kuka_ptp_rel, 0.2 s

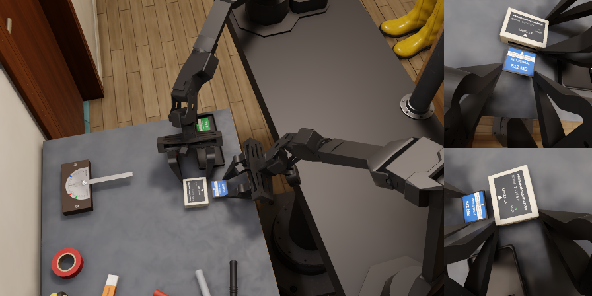R joints 50 44 65 27 41 133, 419 63 11, 9 59 -80, 99 -15 0, 54. L joints 66 18 115 115 -40 107, 347 112 15, 69 -10 -72, -15 -99 -1, 42. Camera 474 613 979, -12 -53 -84, -96 27 -3

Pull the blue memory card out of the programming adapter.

R: PTP_REL {A1 0.00, A2 -0.07, A3 0.13, A4 0.09, A5 -0.11, A6 -0.20}
R: GRIP(44.4)
L: GRIP(32.1)
